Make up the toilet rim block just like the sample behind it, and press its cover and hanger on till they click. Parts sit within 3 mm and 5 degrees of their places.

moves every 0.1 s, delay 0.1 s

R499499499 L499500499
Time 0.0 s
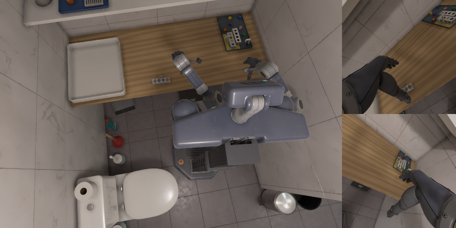C574 R620780402500600500492500600096t515488623i521606624m504606625r487607622l472604602e677772341 L515778410500600500508500400096t515512623i521394624m504394625r487393622l472396602e562773348

R499502499 L499502499
R499508499e500509500 L499508498e500509500
R499516499e500517501 L499517498e500517501
R499523499e500523500 L499523499e500523500
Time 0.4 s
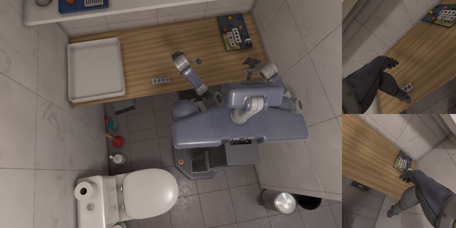C574 R620783402500600500492500600096t515488623i521606624m504606625r487607622l472604602e677774341 L515781410500600500508500400096t515512623i521394624m504394625r487393622l472396602e562774348

R499526499e499525496 L499526500e499525497
R499523499e499523497 L499524499e499523498
R499519498e500520500 L499520498e500520500
R499518498e500519502 L499518498e500519502
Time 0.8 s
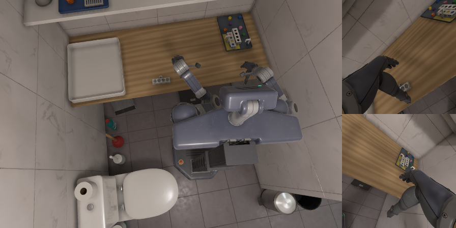C574 R620793402500600500492500600096t515488623i521606624m504606625r487607622l472604602e677784340 L515792410500600500508500400096t515512623i521394624m504394625r487393622l472396602e562785347

R499519499e500520501 L499519499e500520501
R499517499e500518503 L499517500e500518502
R499511499e502513506 L499511499e501513505
hold
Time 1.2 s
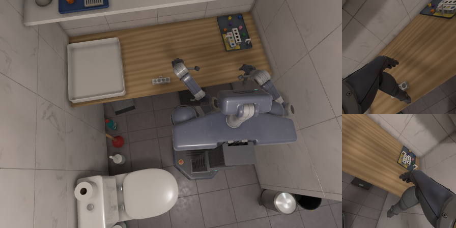C574 R620801402500600500492500600096t515488623i521606624m504606625r487607622l472604602e677793340 L515800410500600500508500400096t515512623i521394624m504394625r487393622l472396602e562793347

R499499499
hold
hold
L499500499
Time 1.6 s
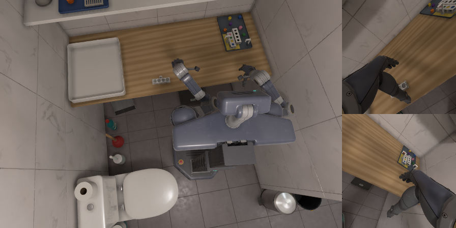C574 R620801402500600500491500600096t515488623i521606624m504606625r487607622l472604602e677794341 L515800410500600500508500400096t515512623i521394624m504394625r487393622l472396602e562794348

B502499503
B509495511
B519489524
B529484538
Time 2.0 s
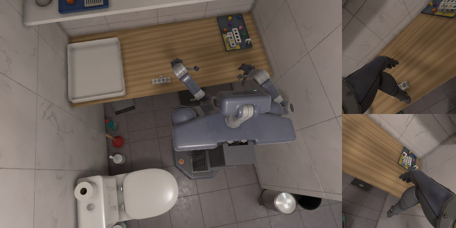C574 R618801405500600500489500599096t515488623i521606624m504606625r487607622l472604602e677794344 L513799411500600500511500401096t515512623i521394624m504394625r487393622l472396602e562794350

B538480551
B546476560
B552473567
B556472571
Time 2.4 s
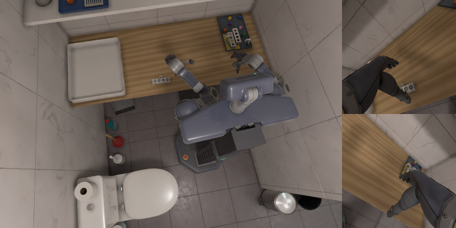C574 R607801430500600500474500596096t515488623i521606624m504606625r487607622l472604602e675794376 L503800419500600500526500404096t515512623i521394624m504394625r487393622l472396602e561794364

B557472573
B556472573
B553473569
B548475563
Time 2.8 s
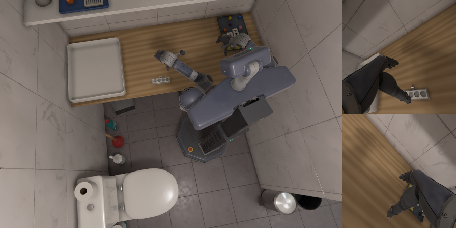C574 R585802461500600499453500588096t515488623i521606624m504606625r487607622l472604602e664794422 L486800428500600500547500412096t515512623i521394624m504394625r487393622l472396602e555794386

B541479554
B533483543
B523488530
B513493517
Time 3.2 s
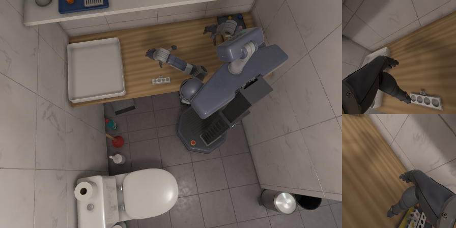C574 R566802479500600499440501580096t515488623i521606624m504606625r487607622l472604602e649794456 L473800431500600500560500420096t515512623i521394624m504394625r487393622l472396602e547794402

hold
hold
hold
hold
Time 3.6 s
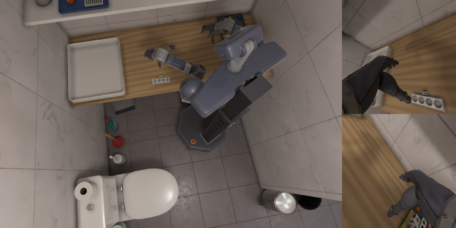C574 R564801480500600500439500579096t515488623i521606624m504606625r487607622l472604602e645794461 L472800430500600500561500421096t515512623i521394624m504394625r487393622l472396602e545794404

hold
hold
hold
hold
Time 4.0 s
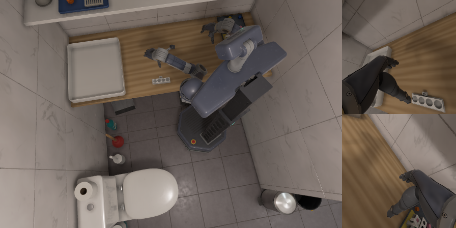C574 R564802481500600499439500579096t515488623i521606624m504606625r487607622l472604602e646794461 L472800431500600500561500421096t515512623i521394624m504394625r487393622l472396602e545794404

hold
Rr500499500
Ri501500500m501500500r500482501l500495503
Ri502500500r501452490l503467506
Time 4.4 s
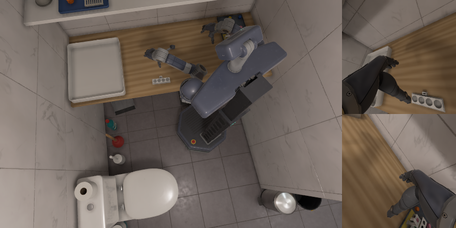C574 R564801481500600500439500579096t515488623i521606624m504606625r487605622l472604602e646794461 L472800431500600500561500421096t515512623i521394624m504394625r487393622l472396602e545794404

Ri502500500m502500500r502438461l507440489
Rr502457449l507443460
Rr501483462l502471455
Rr501498481l500496471
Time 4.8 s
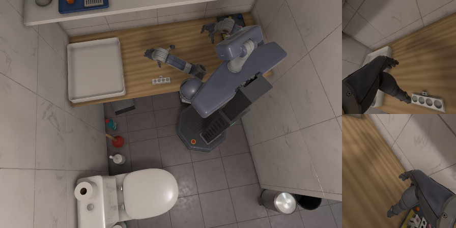C574 R564802481500600500439500579096t515488623i523606624m506606625r489541578l478538580e646794461 L472800431500600500561500421096t515512623i521394624m504394625r487393622l472396602e545794404

Rl500501489
R500500499t500503501i500494501m500497500r500500495l501500496 L499500498
R505501501t500511501i500485501m500488500r500500498 L495500496500498500500
R512503504t500511501i501486501m500488500 L489500492500496500500
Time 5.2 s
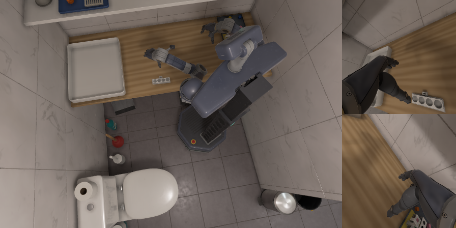C574 R564802481500600500439500579096t515489624i523601625m506604625r490540567l478539561e646794461 L471800431500600500561500421096t515512623i521394624m504394625r487393622l472396602e545794404

R521507508500501500500t500513500i501489500m500488500 L478499483500493500500
R530510512500503500500t500511500i500489500m500488500 L466499474500489500500
R535512515500508500500t500512500i500489500m500488500e521510467 L455500462500484500500e469493510
R536512516500512500500t500513500i500489500m500488500 L448500451500480500500e462491510
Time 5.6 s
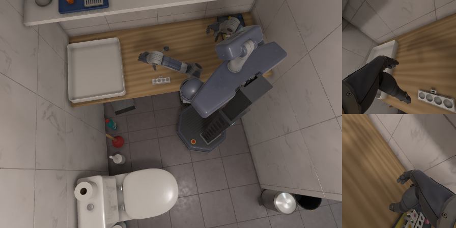C574 R575805486500600499442500581065t515506624i524584626m506587625r490540566l479539560e652797452 L460800422500600499571499430096t515512623i521394624m504394625r487393622l472396602e539794407

R536512516500514500500t500511500i500495500m500490500 L447500442500478500500e457492507
R537512516501516499500t500503500i500496500m500495500 L450500436500477501500e454493503
R537512516501517499500t500502500m500497500 L456499431500477501500e453494499
R537512516500517500500t500502500i500497500m500498500l500500499 L461499428500477501500e452493494
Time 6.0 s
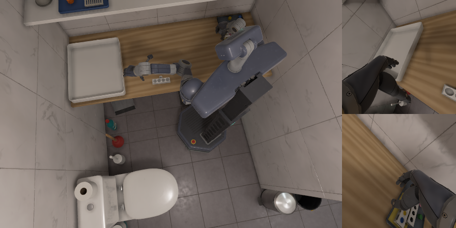C574 R591811494500600500461500592045t515516624i524576626m506577625r490540566l479539560e658801438 L438800397500600500590499457096t515512623i521394624m504394625r487393622l472396602e521790410

R537512516500517500500t501513498i499493499m500493498r500500498l500500498 L467500424500477500500e453493490
R537513516500516499500t500502500i500501500m500499500r500500499l500500499 L474500422500478500500e453493486
R537512516500516499500i500502500 L481500419500478501500e455493482
R537512516500517500500t499495501m500503501r500500501l500500501 L487500417499477501500e457494478
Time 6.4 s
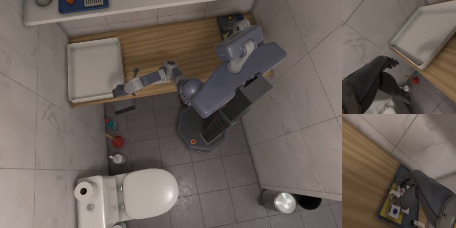C574 R607817501500600499485501599036t516522624i523573625m506573625r490540565l478539559e659804428 L425800364501600500600499490096t515512623i521394624m504394625r487393622l472396602e499786405

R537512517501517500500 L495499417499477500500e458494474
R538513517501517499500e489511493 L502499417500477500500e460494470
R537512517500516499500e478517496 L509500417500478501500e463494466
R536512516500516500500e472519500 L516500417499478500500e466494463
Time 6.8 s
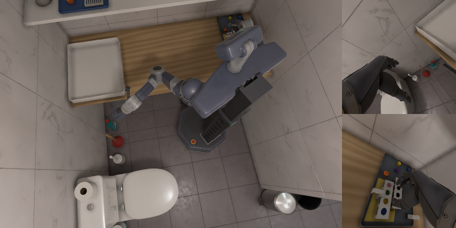C574 R623822509500600500511500599041t515519625i524575625m506575625r490540566l478539560e657807424 L424800327500600501597499525096t515512623i521394624m504394625r487393622l472396602e480783394

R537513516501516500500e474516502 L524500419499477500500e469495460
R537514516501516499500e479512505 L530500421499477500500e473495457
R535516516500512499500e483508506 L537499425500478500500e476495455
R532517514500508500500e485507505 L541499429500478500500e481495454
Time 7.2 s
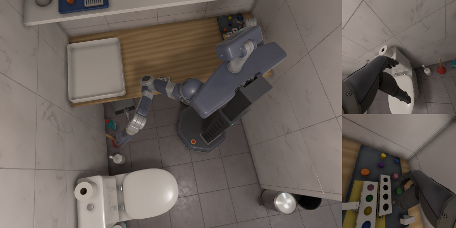C574 R639828517500600500534500594041t515519625i524575625m506575625r490540566l478539560e647814424 L435800293501600500583499555096t515512623i521394624m504394625r487393622l472396602e466780376

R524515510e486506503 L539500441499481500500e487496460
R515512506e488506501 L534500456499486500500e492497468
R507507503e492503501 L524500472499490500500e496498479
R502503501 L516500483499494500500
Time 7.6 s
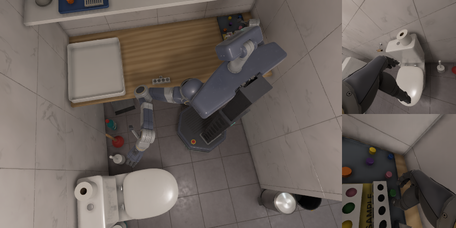C574 R648835521500600499538501592041t515519625i524575625m506575625r490540566l478539560e641816426 L452800270500600500566499575096t515512623i521394624m504394625r487393622l472396602e460778357

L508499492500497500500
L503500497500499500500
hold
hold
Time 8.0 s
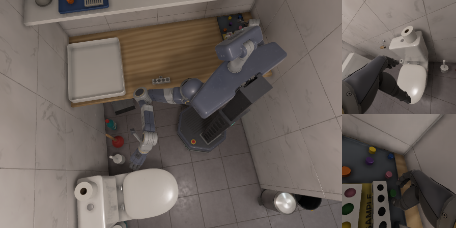C574 R648835521500600500538500593041t515519625i524575625m506575625r490540566l478539560e640817426 L454800267500600500563500578096t515512623i521394624m504394625r487393622l472396602e459777353

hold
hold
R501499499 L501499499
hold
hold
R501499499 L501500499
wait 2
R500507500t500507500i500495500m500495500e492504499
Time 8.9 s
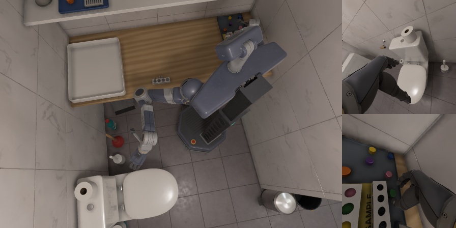C574 R648835521500600500538500593041t515519625i524575625m506575625r490540566l478539560e640817426 L454800267500600500563500577096t515512623i521394624m504394625r487393622l472396602e459778354

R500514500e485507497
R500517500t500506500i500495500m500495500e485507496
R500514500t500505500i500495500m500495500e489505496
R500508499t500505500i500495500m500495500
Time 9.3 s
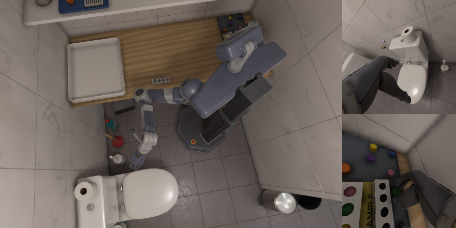C574 R648840521500600500538500593029t515526625i524570626m506570625r490540566l478539560e636819425 L454800267500600500563500577096t515512623i521394624m504394625r487393622l472396602e459778353

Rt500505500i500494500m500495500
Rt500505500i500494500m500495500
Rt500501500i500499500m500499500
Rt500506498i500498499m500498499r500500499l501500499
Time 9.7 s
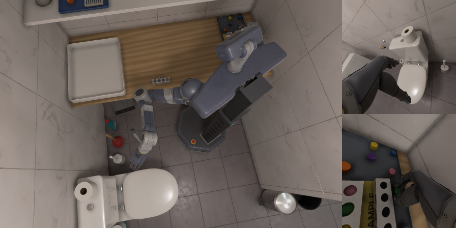C574 R648842521500600500538500593021t515529625i524564626m506565626r490540566l478539560e634819424 L454800267500600500563500577096t515512623i521394624m504394625r487393622l472396602e459778353

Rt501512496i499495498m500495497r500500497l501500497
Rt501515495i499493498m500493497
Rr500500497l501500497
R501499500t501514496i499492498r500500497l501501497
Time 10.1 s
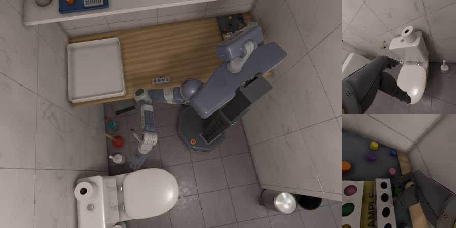C574 R648842521500600500538500593019t515531624i524564625m506565625r490540563l479539557e634819424 L454800267500600500563500577096t515512623i521394624m504394625r487393622l472396602e459778353

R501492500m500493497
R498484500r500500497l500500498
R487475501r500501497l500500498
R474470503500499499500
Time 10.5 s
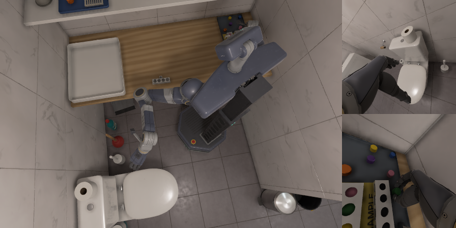C574 R647837521500600500538500592018t515531624i524564625m506565625r490540560l479540554e635819426 L454800267500600500563500577096t515512623i521394624m504394625r487393622l472396602e459778353

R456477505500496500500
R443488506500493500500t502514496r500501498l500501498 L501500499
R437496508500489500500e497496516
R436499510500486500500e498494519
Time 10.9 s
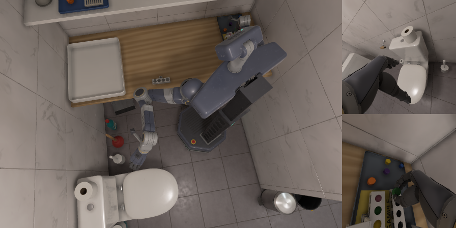C574 R626829524501600500531500595018t515531624i524564625m506565625r490541557l479540552e635817432 L454800267500600500563500577096t515512623i521394624m504394625r487393622l472396602e459778353

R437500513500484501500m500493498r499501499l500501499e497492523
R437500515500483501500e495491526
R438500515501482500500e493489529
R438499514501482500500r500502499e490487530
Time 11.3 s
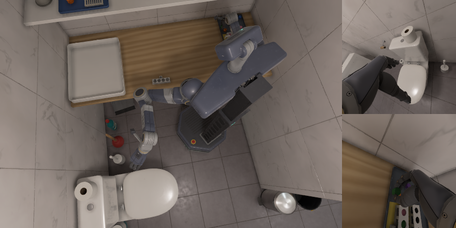C574 R598829529501600500507500600018t515531624i524564625m507565625r490542556l478542551e634814442 L454800267500600500563500577096t515512623i521394624m504394625r487393622l472396602e459778353

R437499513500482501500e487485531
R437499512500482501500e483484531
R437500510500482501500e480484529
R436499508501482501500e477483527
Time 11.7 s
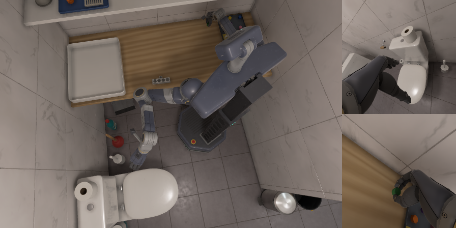C574 R570829535501600500480500598018t515531624i524564625m507565625r490543555l478542551e628807456 L454800267500600500563500577096t515512623i521394624m504394625r487393622l472396602e459778353

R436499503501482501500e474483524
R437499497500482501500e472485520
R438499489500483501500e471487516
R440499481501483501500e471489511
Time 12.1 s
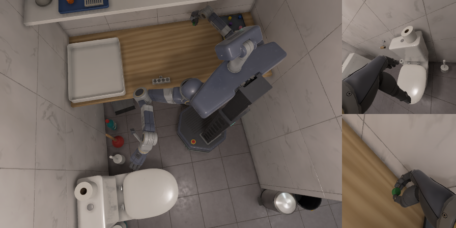C574 R541829535501600500454501589018t515531624i524564625m507565625r490543555l478542551e617800466 L454800267500600500563500577096t515512623i521394624m504394625r487393622l472396602e459778353

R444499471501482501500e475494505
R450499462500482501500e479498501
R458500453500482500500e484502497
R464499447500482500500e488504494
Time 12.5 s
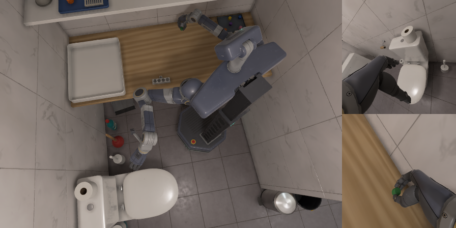C574 R517829521500600500432500574018t515531624i524564625m507565625r490543555l478542551e606797469 L454800267500600500563500577096t515512623i521394624m504394625r487393622l472396602e459778353

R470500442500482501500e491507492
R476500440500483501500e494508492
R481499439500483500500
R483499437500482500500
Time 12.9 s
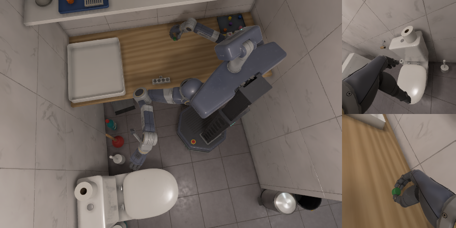C574 R505829495500600501415500553018t515531624i524564625m507565625r490543555l478542551e602799466 L454800267500600500563500577096t515512623i521394624m504394625r487393622l472396602e459778353

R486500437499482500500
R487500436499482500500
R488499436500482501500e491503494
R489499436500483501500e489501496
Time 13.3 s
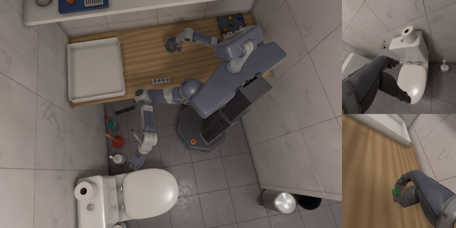C574 R498829467500600501404500528018t515531624i524564625m507565625r490543555l478542551e598803462 L454800267500600500563500577096t515512623i521394624m504394625r487393622l472396602e459778353

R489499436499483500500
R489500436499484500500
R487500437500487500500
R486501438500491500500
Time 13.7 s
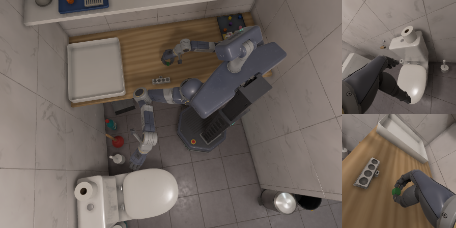C574 R493829439500600501400500504018t515531624i524564625m507565625r490543555l478542551e592803460 L454800267500600500563500577096t515512623i521394624m504394625r487393622l472396602e459778353

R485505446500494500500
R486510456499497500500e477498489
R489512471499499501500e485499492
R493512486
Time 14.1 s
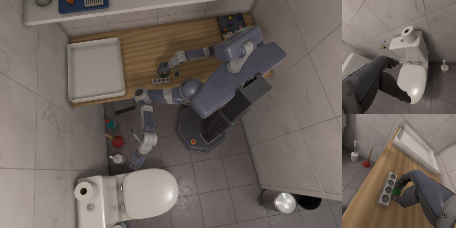C574 R487832417500600500400500496018t515531624i524564625m507565625r490543555l478542551e581803454 L454800267500600500563500577096t515512623i521394624m504394625r487393622l472396602e459778353

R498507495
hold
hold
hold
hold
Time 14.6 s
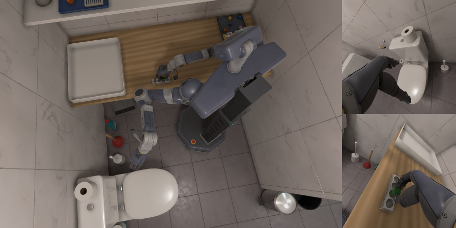C574 R485835415499600500400499496018t515531624i524564625m507565625r490543555l478542551e579803453 L454800267500600500563500577096t515512623i521394624m504394625r487393622l472396602e459778353

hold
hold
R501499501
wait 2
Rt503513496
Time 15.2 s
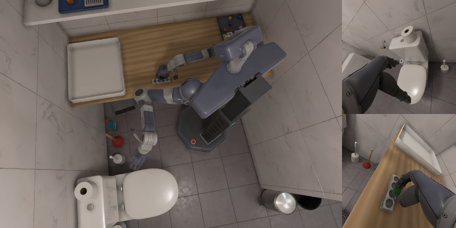C574 R485835415499600500400499496018t515531624i524564625m507565625r490543555l478542551e579803453 L454800267500600500563500577096t515512623i521394624m504394625r487393622l472396602e459778353

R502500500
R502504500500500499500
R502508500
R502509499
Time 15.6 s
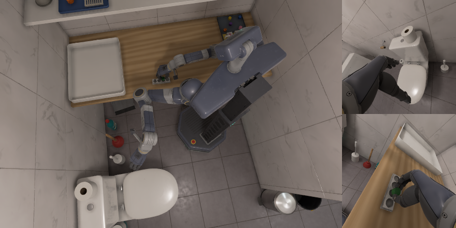C574 R486836415500600500400500496018t517530624i524564625m507564625r490543555l478542551e579803453 L454800267500600500563500577096t515512623i521394624m504394625r487393622l472396602e459778353

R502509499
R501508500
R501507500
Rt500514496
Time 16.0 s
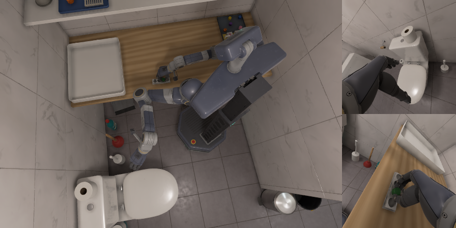C574 R486840415500600500400500496018t517530624i524564625m507564625r490543555l478542551e580805452 L454800267500600500563500577096t515512623i521394624m504394625r487393622l472396602e459778353

hold
hold
Rt501507499i499496499m500497499
R501498500t501500500i500501500m500499500
